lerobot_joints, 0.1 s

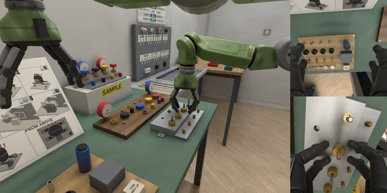R joints -10 -24 42 82 137 124 -53, 400 -138 31, 0 0 -100, -94 -35 0, 34, tips 19 -25 146, 18 25 146, -18 25 147, -18 -25 146. L joints 16 -2 79 33 125 141 -161, 529 323 213, 0 0 -100, 0 -100 0, 126, tips 18 74 147, 18 -74 147, -18 -74 147, -18 74 147. Torso joints 842. Base. Camera 156 473 323, 55 -76 -35, -81 -59 0
{"right_j1.pos": -10.4, "right_j2.pos": -24.2, "right_j3.pos": 42.1, "right_j4.pos": 81.7, "right_j5.pos": 137.0, "right_j6.pos": 123.7, "right_j7.pos": -53.1, "right_grip.pos": 27, "right_thumb_x.pos": 18.6, "right_thumb_y.pos": -25.3, "right_thumb_z.pos": 146.2, "right_index_x.pos": 18.4, "right_index_y.pos": 24.6, "right_index_z.pos": 146.4, "right_middle_x.pos": -18.4, "right_middle_y.pos": 24.8, "right_middle_z.pos": 146.5, "right_ring_x.pos": -18.4, "right_ring_y.pos": -24.5, "right_ring_z.pos": 146.4, "left_j1.pos": 15.6, "left_j2.pos": -2.4, "left_j3.pos": 78.9, "left_j4.pos": 33.1, "left_j5.pos": 125.0, "left_j6.pos": 141.3, "left_j7.pos": -160.6, "left_grip.pos": 100, "left_thumb_x.pos": 18.4, "left_thumb_y.pos": 74.0, "left_thumb_z.pos": 146.6, "left_index_x.pos": 18.4, "left_index_y.pos": -74.1, "left_index_z.pos": 146.5, "left_middle_x.pos": -18.4, "left_middle_y.pos": -74.1, "left_middle_z.pos": 146.5, "left_ring_x.pos": -18.4, "left_ring_y.pos": 74.1, "left_ring_z.pos": 146.5, "t1.pos": 841.5, "forward.pos": 0.0, "left.pos": 0.0, "turn_left.pos": 0.0}

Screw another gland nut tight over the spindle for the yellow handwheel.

{"right_j1.pos": -10.5, "right_j2.pos": -26.4, "right_j3.pos": 45.7, "right_j4.pos": 79.5, "right_j5.pos": 137.6, "right_j6.pos": 122.5, "right_j7.pos": -82.2, "right_grip.pos": 27, "right_thumb_x.pos": 18.6, "right_thumb_y.pos": -25.3, "right_thumb_z.pos": 146.1, "right_index_x.pos": 18.4, "right_index_y.pos": 24.7, "right_index_z.pos": 146.3, "right_middle_x.pos": -18.4, "right_middle_y.pos": 24.8, "right_middle_z.pos": 146.2, "right_ring_x.pos": -18.4, "right_ring_y.pos": -23.9, "right_ring_z.pos": 146.2, "left_j1.pos": 15.6, "left_j2.pos": -2.4, "left_j3.pos": 78.9, "left_j4.pos": 33.1, "left_j5.pos": 125.0, "left_j6.pos": 141.3, "left_j7.pos": -160.6, "left_grip.pos": 100, "left_thumb_x.pos": 18.4, "left_thumb_y.pos": 74.0, "left_thumb_z.pos": 146.6, "left_index_x.pos": 18.4, "left_index_y.pos": -74.1, "left_index_z.pos": 146.5, "left_middle_x.pos": -18.4, "left_middle_y.pos": -74.1, "left_middle_z.pos": 146.5, "left_ring_x.pos": -18.4, "left_ring_y.pos": 74.1, "left_ring_z.pos": 146.5, "t1.pos": 841.5, "forward.pos": 0.0, "left.pos": 0.0, "turn_left.pos": 0.0}
